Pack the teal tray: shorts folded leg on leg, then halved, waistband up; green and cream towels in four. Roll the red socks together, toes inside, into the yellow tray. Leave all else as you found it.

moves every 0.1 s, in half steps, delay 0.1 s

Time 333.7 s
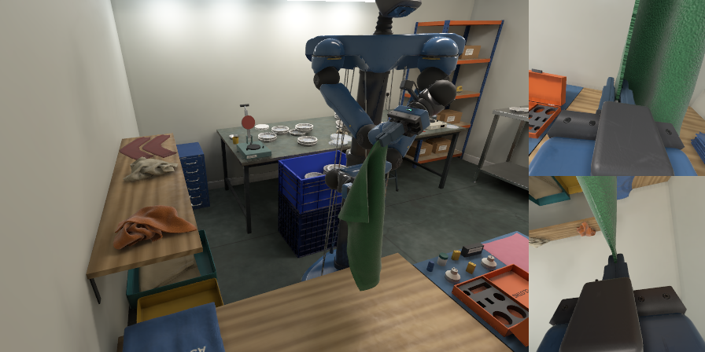C526 R576567437420547462542497409003e599590516 L587617440540490409408501460012e631622536

hold
hold
hold
hold
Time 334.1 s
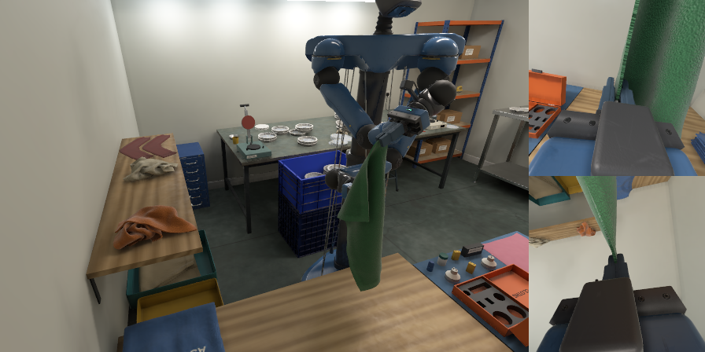C526 R576567437420547462541497409003e599590516 L587617440540490409408501460012e631622536

hold
hold
hold
hold
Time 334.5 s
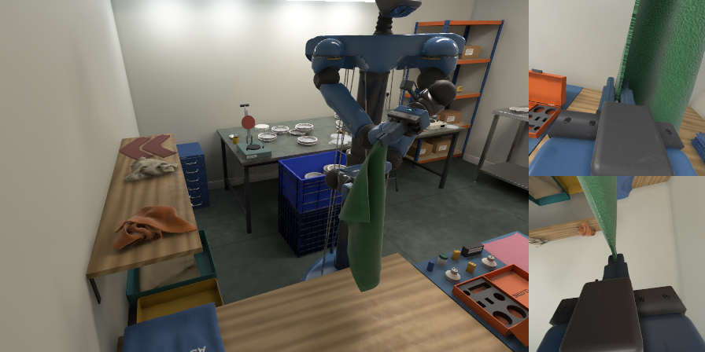C526 R576567437420547462541497409003e599590516 L587617440540490409408501460012e631622536

hold
hold
hold
hold
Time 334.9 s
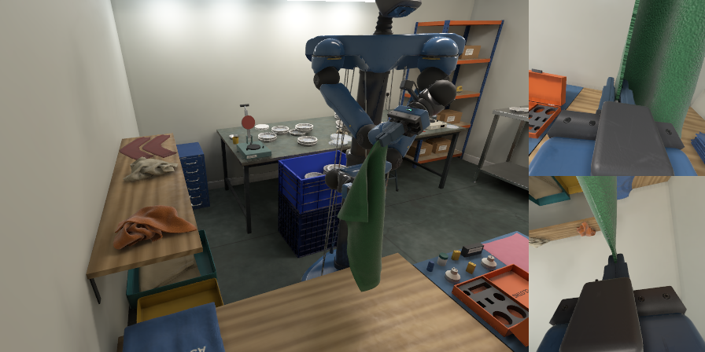C526 R576567437420547462542497409003e599590516 L587617440540490409408501460012e631622536

hold
L499508503501502502500
L500518504504504502500
L499528506506504501500
L499532506506506501500
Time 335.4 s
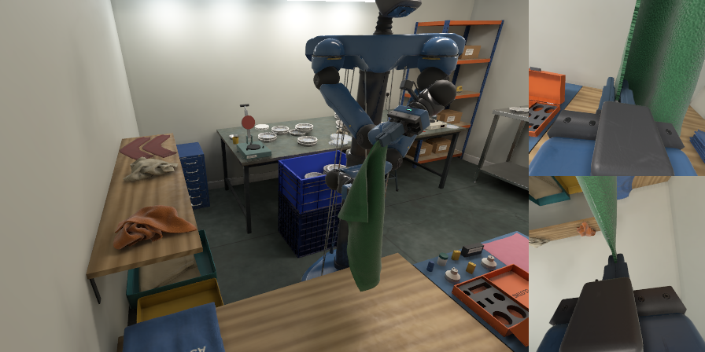C526 R576567437420547462541497409003e599590516 L587619440539491408408500461012e632622537

L500536507507506503500
L500538507507506503500
L500538507507506503500
L500540507507506503500
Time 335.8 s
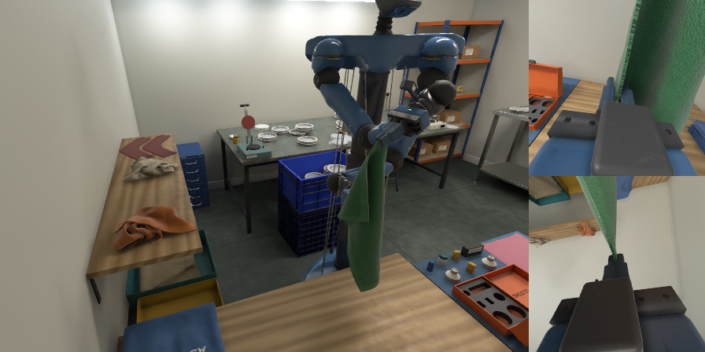C526 R576567437420547462541497409003e599590516 L587627442535496406406501465012e634624539

L500538507507506503500
L500538507507506503500
L500538507507506503500
L500538507508508502500
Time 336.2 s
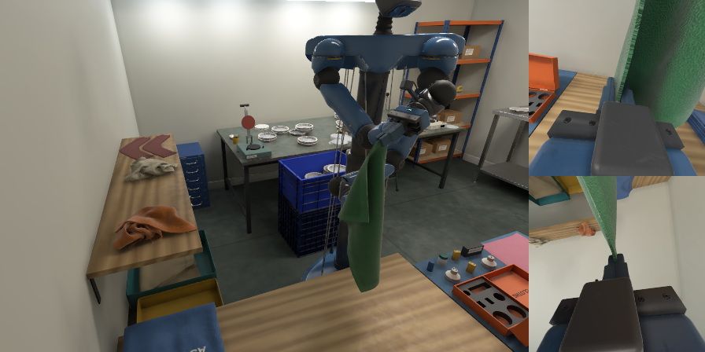C526 R576567437420547462541497409003e599590516 L587636443530502405405500470012e636626541

L500538507508508502500
L500538507508508502500
L500538507510508501500
L501538509511508502500
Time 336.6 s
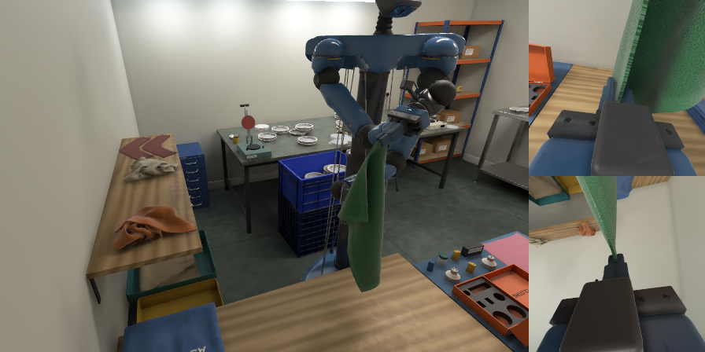C526 R576567437420547462541497409003e599590516 L586644444525508403403500475012e639628542

L501538509509508503500
L503538508508508502500
L500538507508508502500
L500536507508508502500
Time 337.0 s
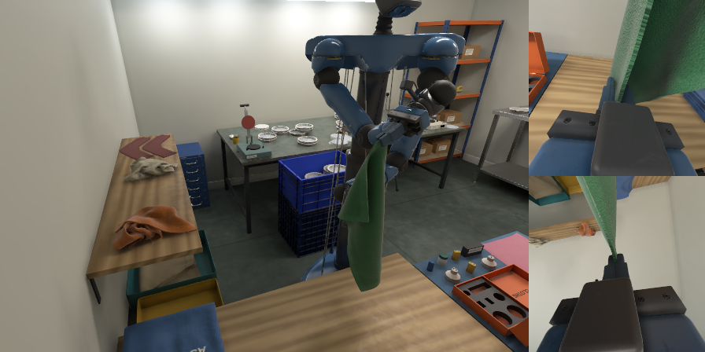C526 R576567437420547462541497409003e599590516 L587653446519515403402500481012e643629544

L502530506507506500500
L500522504506504501500
L499510503
hold
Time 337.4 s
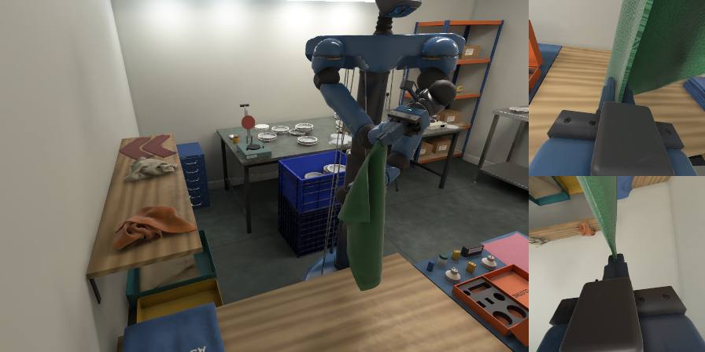C526 R576567437420547462542497409003e599590516 L587660447514521403401500486012e645630546

hold
hold
hold
hold
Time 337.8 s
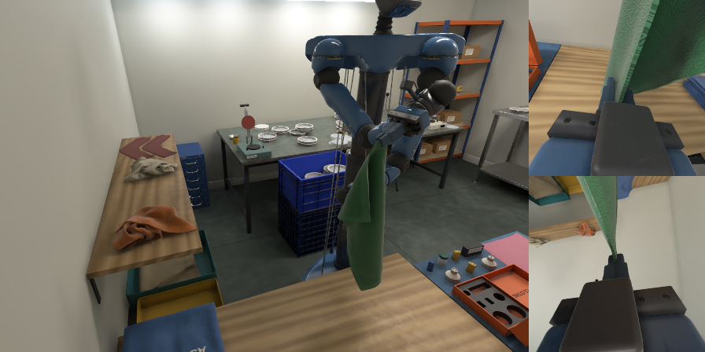C526 R576567437420547462541497409003e599590516 L587660448514521403401500486012e645630546

hold
hold
hold
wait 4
L500502504503502501500
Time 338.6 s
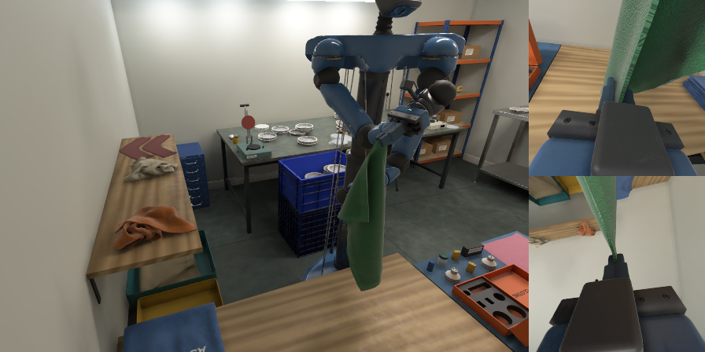C526 R576567437420547462542497409003e599590516 L587660447514521403401500486012e645630546

L500506512506504501500
L499512517507504500500
L499514520510504501500
L500514522510504501500
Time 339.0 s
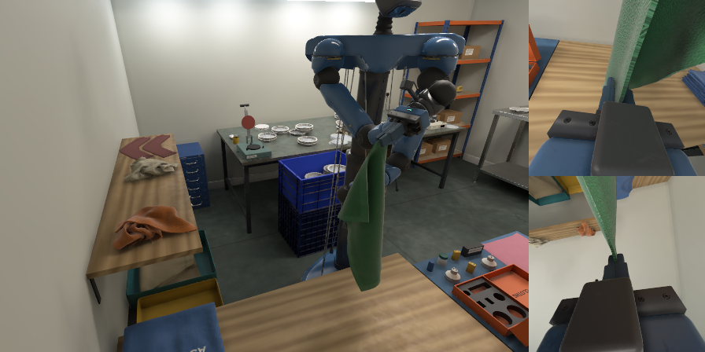C526 R576567437420547462541497409003e599590516 L587662450511526404401500488012e647631547

L500514522510504501500
L500516522513504501500
L500514522513504501500
L500512519509502499500
